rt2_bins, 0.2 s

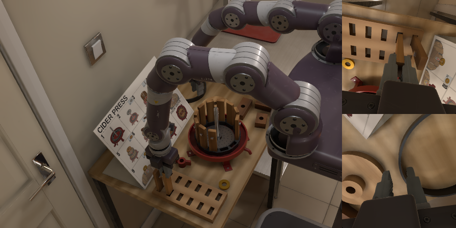R 569 -197 58, 0 1 -100, 91 -42 0, 25. L 430 274 150, 1 0 -100, 100 0 1, 11. Base. Camera -87 859 1219, 43 -55 -72, -85 -51 -12

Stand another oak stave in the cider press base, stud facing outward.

0 128 128 128 128 128 128 186 119 113 151 128 129 113 255 128 128 128
